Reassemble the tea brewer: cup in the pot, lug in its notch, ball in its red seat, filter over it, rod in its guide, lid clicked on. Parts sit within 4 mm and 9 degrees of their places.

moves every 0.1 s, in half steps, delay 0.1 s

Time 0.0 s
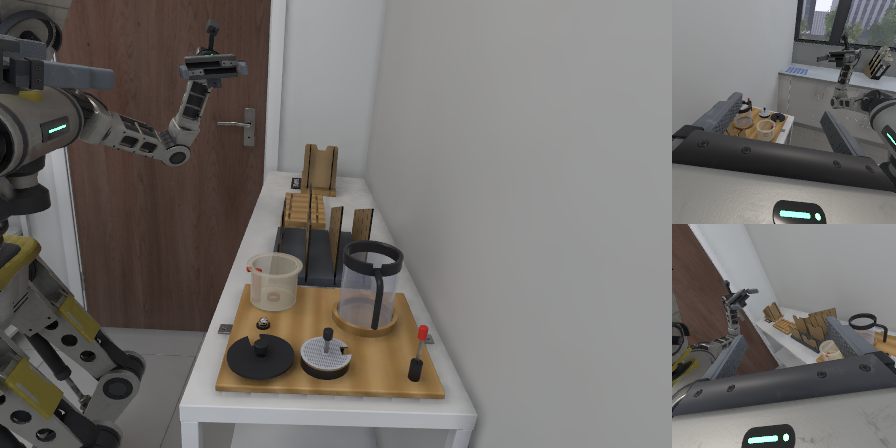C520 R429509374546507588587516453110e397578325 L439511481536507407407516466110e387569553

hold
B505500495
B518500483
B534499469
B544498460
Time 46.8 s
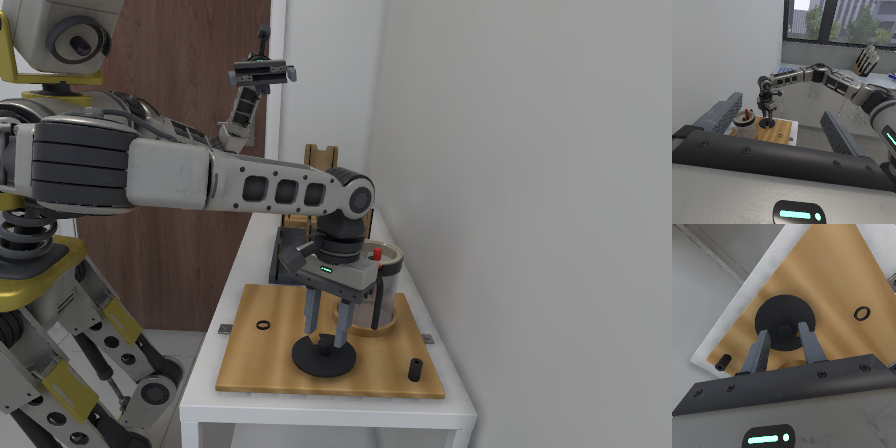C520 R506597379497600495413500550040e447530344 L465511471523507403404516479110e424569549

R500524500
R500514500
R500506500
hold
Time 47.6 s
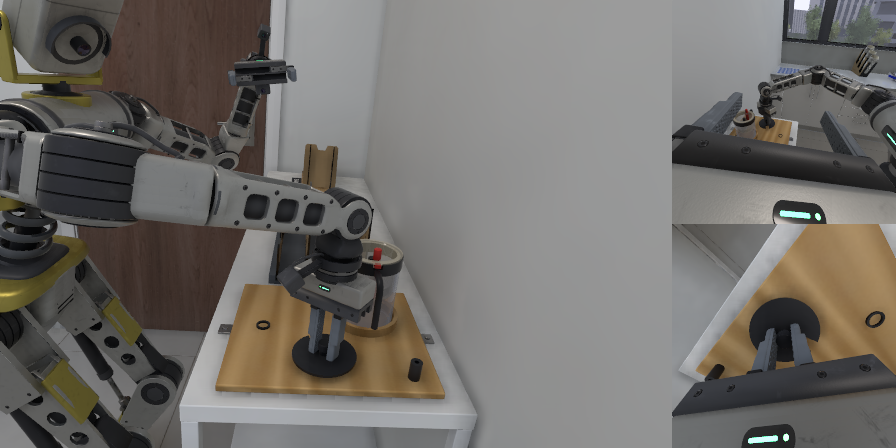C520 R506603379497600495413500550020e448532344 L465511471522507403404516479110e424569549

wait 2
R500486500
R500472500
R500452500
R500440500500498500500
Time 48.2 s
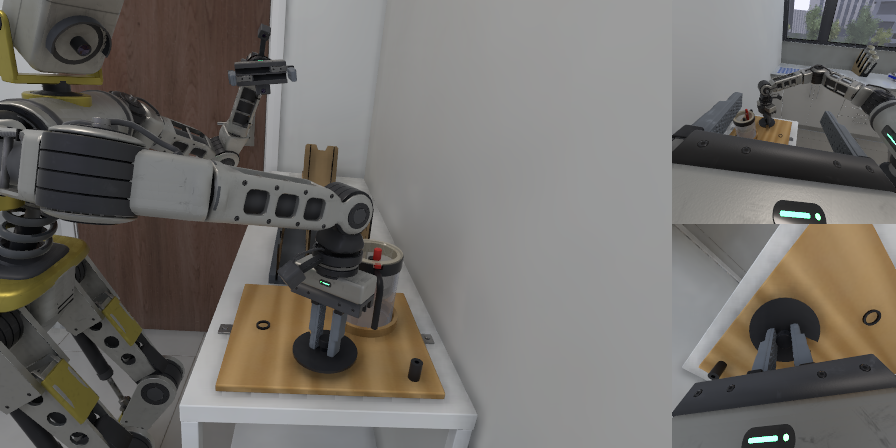C520 R506600379497600495413500550020e447531344 L465511471522507403404516479110e424569549

R501444502500492500500
R503458500500482500500
R503468500500474500500
R503474500500466500500
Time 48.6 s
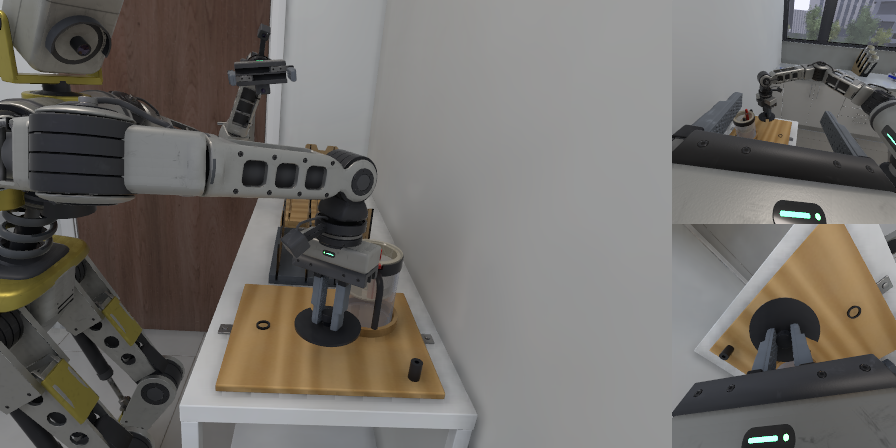C520 R506589379498600495410500544020e446527344 L465511471522507403404516479110e424569549

R503478500500464500500
R504480499500462500500
R506478501500462500500
R506478501500462500500
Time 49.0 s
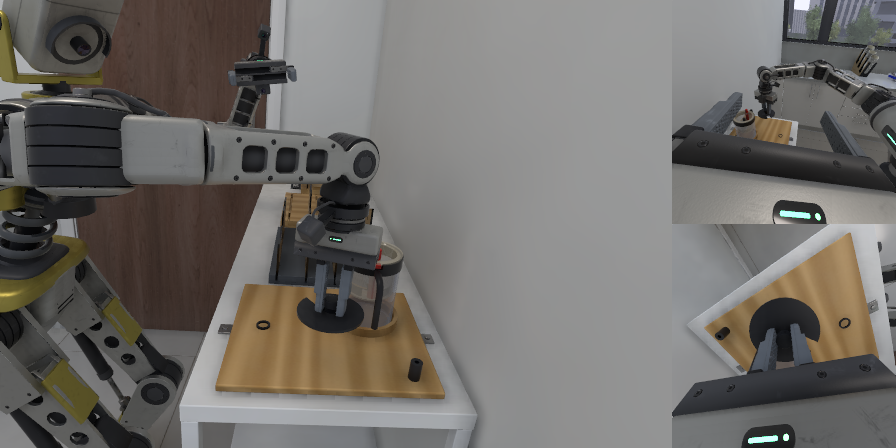C520 R507584379499600495402500519020e446526344 L465511471522507403404516479110e424569549

R504480502500464500500
R504480502500464500500
R504480502500462500500
R505480504500462500500
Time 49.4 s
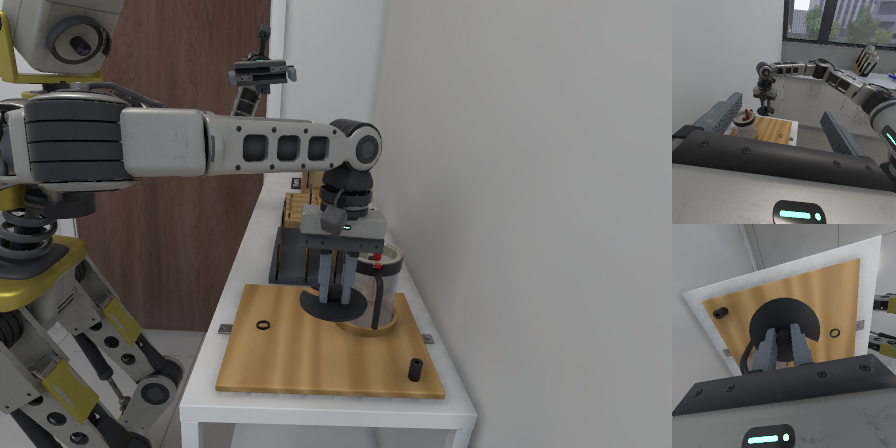C520 R508579379500600495400500491020e446524345 L465511471522507403404516479110e424569549

R505480504500462500500
R505480504500462500500
R506480505500462500500
R505480507500464500500
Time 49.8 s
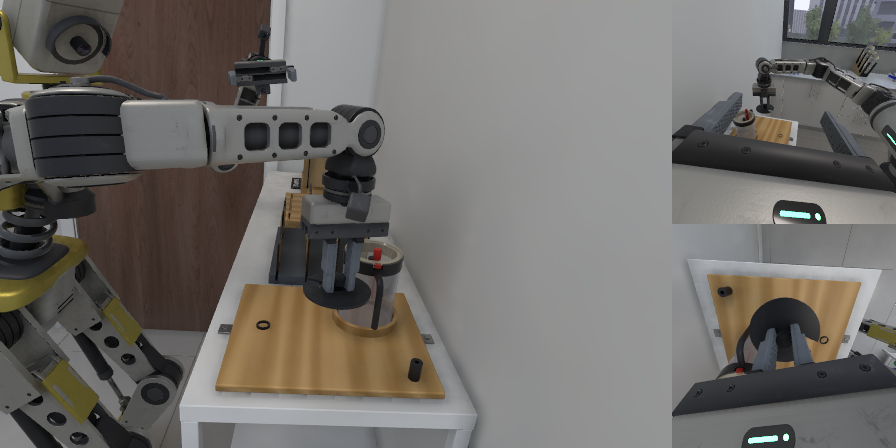C520 R509575380502600495407500463020e446523345 L465511471523507403404516479110e424569549

R505480507500464500500
R505480507500462500500
R506480508500462500500
R507480510500462500500e503488510
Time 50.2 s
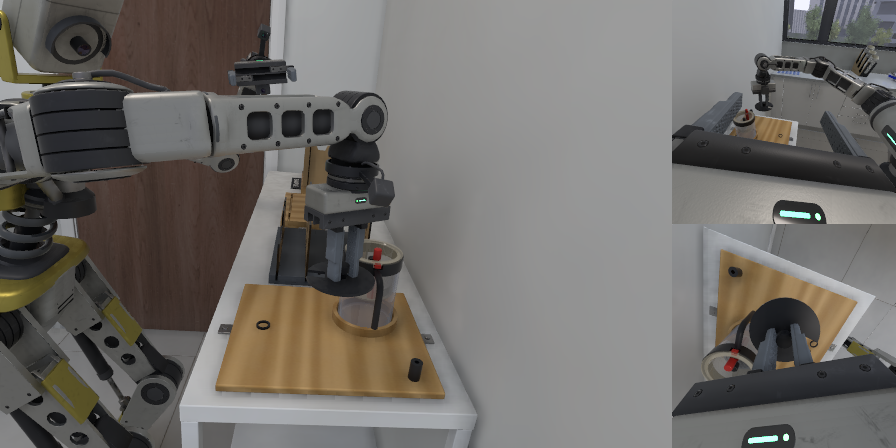C520 R510571381503600496421500439020e447522347 L465511471523507403404516479110e424569549

R507482510500462500500e503488510
R508482511500464500500
R507484513500464500500
R508484514500462500500
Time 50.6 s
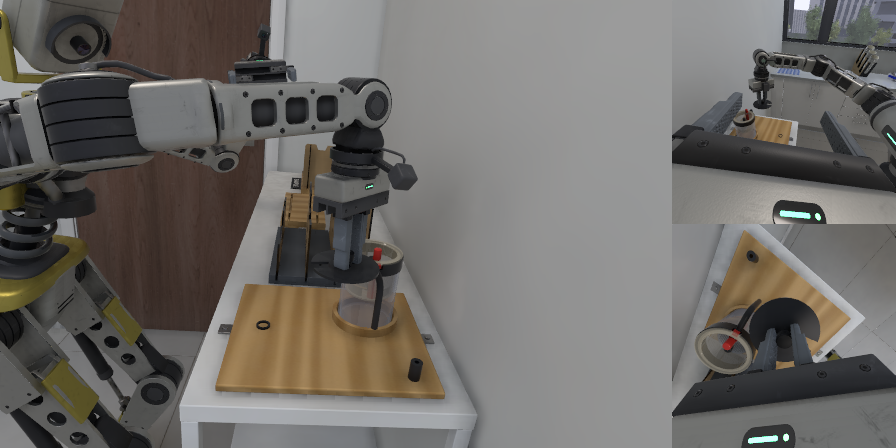C520 R512567384504600497441500420020e448520349 L465511471523507403404516479110e424569549

R508484514500462500500
R509486516502462499500
R508488519502462499500
R510490520500462500500
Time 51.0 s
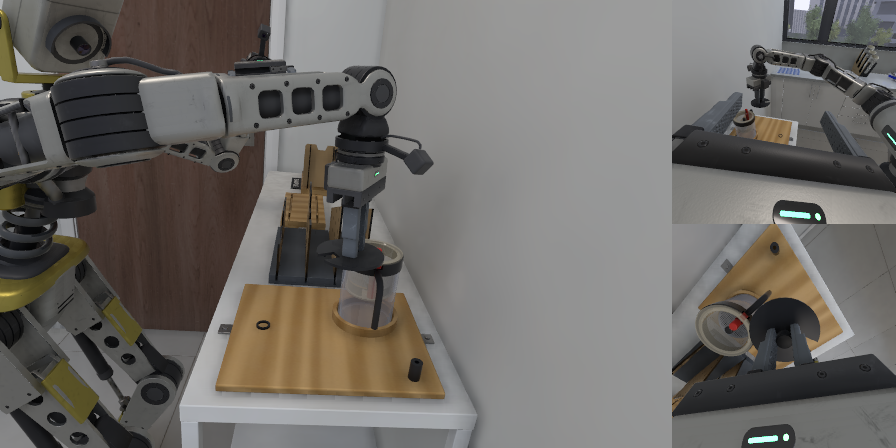C520 R513563387505600498466500406020e449520352 L465511471523507403404516479110e424569549

R510492520500464500500
R510492520500464500500
R508494519500462500500
R510494520500462500500
